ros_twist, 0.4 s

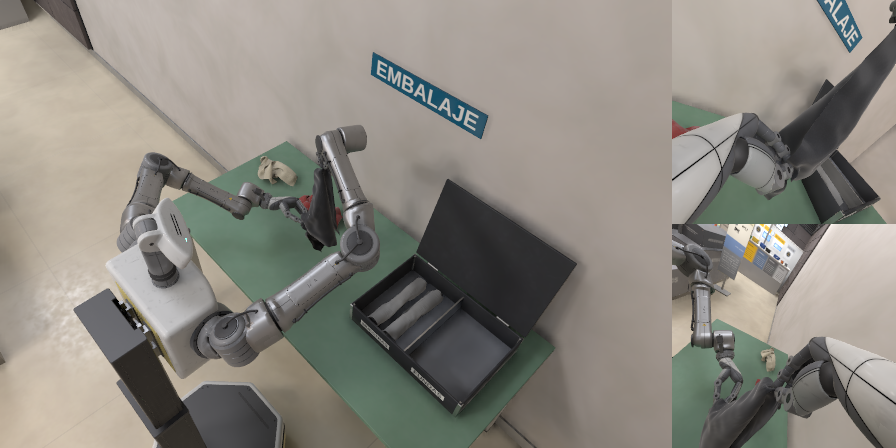R 691 83 517, 2 8 -100, 27 96 9, 0, tips 19 49 131, 25 62 135, 7 59 134, -11 56 131. L 635 153 224, -10 -94 -33, -99 11 0, 0, tips 19 -49 131, 25 -62 135, 6 -57 133, -11 -56 132. Base. Camera -154 -811 1603, 47 47 -75, 72 -69 2

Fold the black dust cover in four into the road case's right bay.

right_twist: {linear: {x: 0.000, y: 0.000, z: 0.000}, angular: {x: 0.00, y: 0.00, z: 0.00}}
right_gripper: {position: 0.000}
right_thumb: {thumb_x: 0.000, thumb_y: 0.000, thumb_z: 0.000}
right_index: {index_x: 0.000, index_y: 0.000, index_z: 0.000}
right_middle: {middle_x: 0.000, middle_y: 0.000, middle_z: 0.000}
right_ring: {ring_x: 0.000, ring_y: 0.000, ring_z: 0.000}
left_twist: {linear: {x: 0.002, y: 0.041, z: 0.016}, angular: {x: 0.09, y: -0.01, z: 0.02}}
left_gripper: {position: 0.000}
left_thumb: {thumb_x: 0.000, thumb_y: 0.000, thumb_z: 0.000}
left_index: {index_x: 0.000, index_y: 0.000, index_z: 0.000}
left_middle: {middle_x: 0.000, middle_y: 0.000, middle_z: 0.000}
left_ring: {ring_x: 0.000, ring_y: 0.000, ring_z: 0.000}
cmd_vel: {linear: {x: 0.000, y: 0.000}, angular: {z: 0.000}}
